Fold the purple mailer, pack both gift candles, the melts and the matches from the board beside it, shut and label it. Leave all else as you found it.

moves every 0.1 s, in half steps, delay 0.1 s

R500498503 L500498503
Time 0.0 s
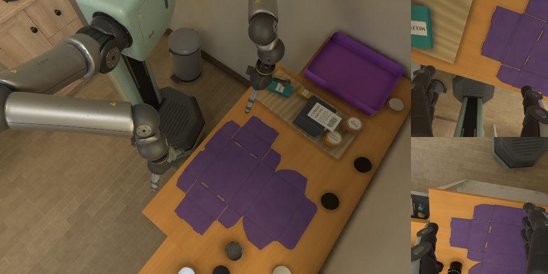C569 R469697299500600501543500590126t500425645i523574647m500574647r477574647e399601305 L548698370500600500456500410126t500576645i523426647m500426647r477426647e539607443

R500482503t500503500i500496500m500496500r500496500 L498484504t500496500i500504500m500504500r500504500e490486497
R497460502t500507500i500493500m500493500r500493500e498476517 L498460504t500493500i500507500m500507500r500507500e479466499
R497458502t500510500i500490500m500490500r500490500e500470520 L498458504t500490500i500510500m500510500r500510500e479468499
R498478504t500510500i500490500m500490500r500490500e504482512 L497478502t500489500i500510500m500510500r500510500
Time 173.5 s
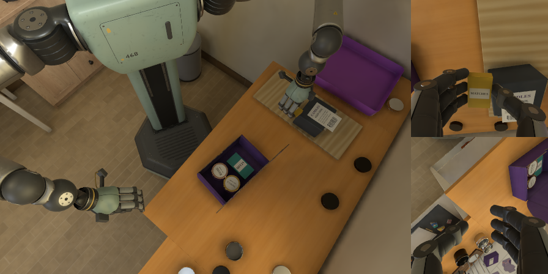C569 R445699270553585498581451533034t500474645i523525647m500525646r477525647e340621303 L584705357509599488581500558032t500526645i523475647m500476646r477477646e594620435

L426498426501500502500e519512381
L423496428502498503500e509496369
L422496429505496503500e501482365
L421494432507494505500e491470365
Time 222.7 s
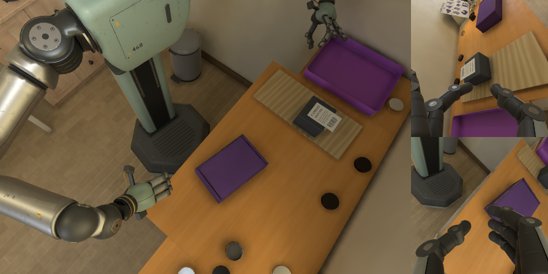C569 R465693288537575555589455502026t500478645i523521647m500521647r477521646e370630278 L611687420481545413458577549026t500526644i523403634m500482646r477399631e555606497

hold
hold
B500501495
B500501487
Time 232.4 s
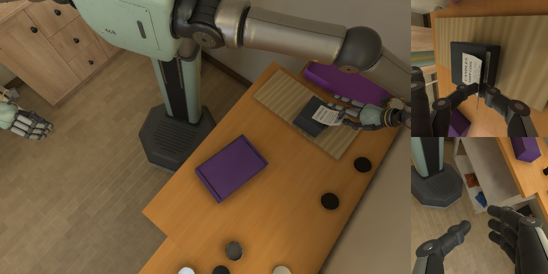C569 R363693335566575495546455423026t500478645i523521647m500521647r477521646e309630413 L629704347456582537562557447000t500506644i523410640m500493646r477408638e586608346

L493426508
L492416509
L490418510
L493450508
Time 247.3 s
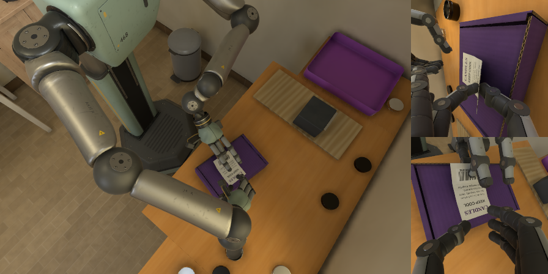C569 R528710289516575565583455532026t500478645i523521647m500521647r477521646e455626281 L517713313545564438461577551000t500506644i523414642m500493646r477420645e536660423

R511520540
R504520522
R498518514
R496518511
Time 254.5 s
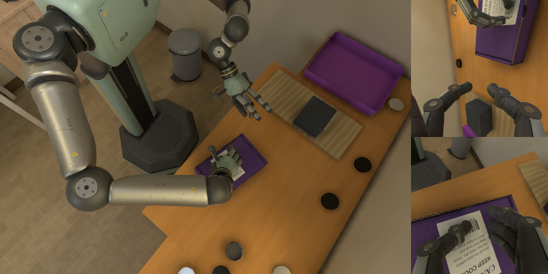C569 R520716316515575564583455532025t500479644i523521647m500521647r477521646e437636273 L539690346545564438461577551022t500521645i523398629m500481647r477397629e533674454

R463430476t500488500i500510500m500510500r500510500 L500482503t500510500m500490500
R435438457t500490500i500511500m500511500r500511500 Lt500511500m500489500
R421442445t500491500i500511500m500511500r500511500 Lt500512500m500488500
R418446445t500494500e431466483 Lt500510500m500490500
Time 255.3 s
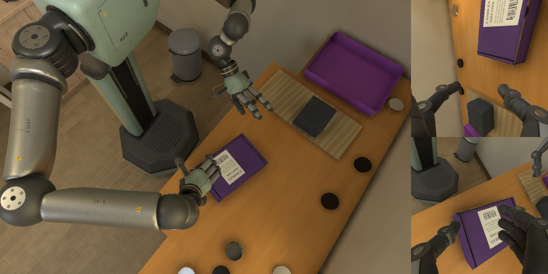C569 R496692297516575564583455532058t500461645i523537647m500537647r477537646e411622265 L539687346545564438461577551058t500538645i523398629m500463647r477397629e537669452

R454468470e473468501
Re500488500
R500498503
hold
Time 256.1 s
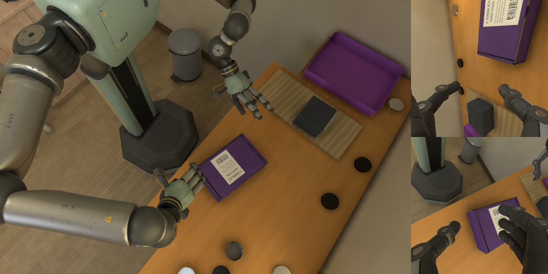C569 R486686289516575564583455532059t500461645i523537647m500537647r477537646e403615265 L539687346545564438461577551059t500539645i523398629m500462647r477397629e537669452

R501500502
hold
hold
hold
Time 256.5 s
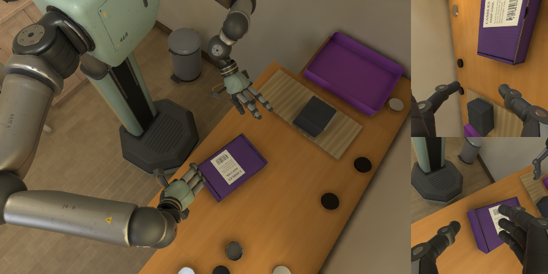C569 R486686289516575564583455532059t500461645i523537647m500537647r477537646e403615265 L539687346545564438461577551059t500539645i523398629m500462647r477397629e537669452

hold
hold
hold
hold
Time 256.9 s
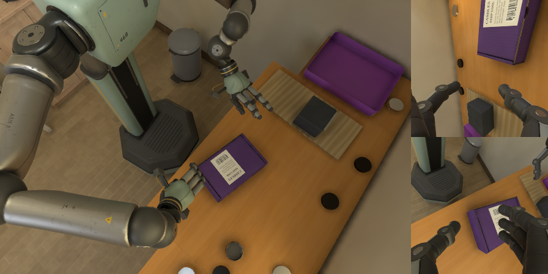C569 R486686289516575564583455532059t500461645i523537647m500537647r477537646e403615265 L539687346545564438461577551059t500539645i523398629m500462647r477397629e537669452

hold
hold
hold
hold
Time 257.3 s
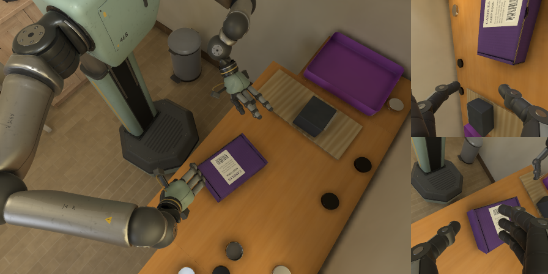C569 R486686289516575564583455532059t500461645i523537647m500537647r477537646e403615265 L539687346545564438461577551059t500539645i523398629m500462647r477397629e537669452

done
